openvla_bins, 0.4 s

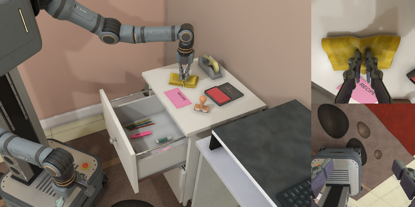R -278 339 921, 0 75 66, -41 61 -68, 106. L 135 -125 1272, 3 75 66, 97 15 -21, 7. Camera 1048, 0 -75 -67

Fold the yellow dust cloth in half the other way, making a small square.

128 128 128 128 128 128 255 134 103 107 116 159 93 10
